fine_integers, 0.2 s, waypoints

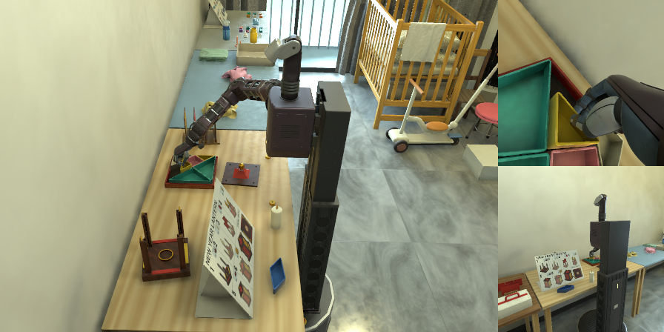R 506 -261 56, -1 2 -100, 97 23 0, 0, tips 15 37 102, 18 49 104, 4 46 102, -8 34 56, -18 33 50. Base. Camera 184 1334 1226, 0 -81 -59, -100 -2 2
50569,-26141,5551,-19346,-24492,-234,0,1481,3740,10228,1804,4886,10353,402,4552,10152,-835,3372,5574,-1791,3278,5047,0,0,0

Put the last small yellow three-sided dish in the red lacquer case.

50600,-26132,5007,-19348,-24498,-243,0,1515,5436,9360,1797,4159,10047,416,3886,9775,-838,3381,5607,-1756,3205,5003,2,-2,2
